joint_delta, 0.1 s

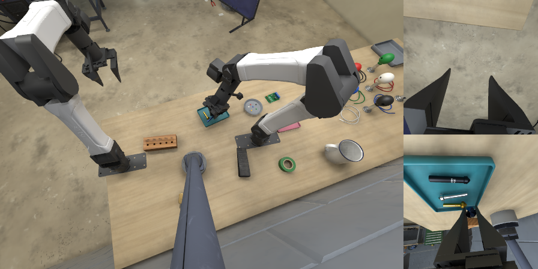R joints 35 -12 136 53 54 -84, 196 -125 38, -30 50 -81, -86 -50 1, 19. L joints 0 25 73 82 87 2, 397 293 123, -1 -5 -100, -4 100 -5, 75. Camera -105 -11 619, 36 -7 -93, -19 -98 0

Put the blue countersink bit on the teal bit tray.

R499510516471504499490
